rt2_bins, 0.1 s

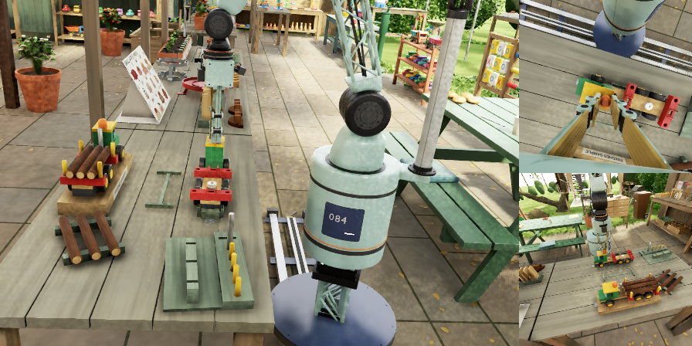R 175 -435 168, 0 0 -100, 87 50 0, 25. Base. Camera 1509 122 667, -88 -26 -40, -32 95 7

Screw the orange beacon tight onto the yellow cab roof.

0 128 128 128 128 128 128 196 128 128 128
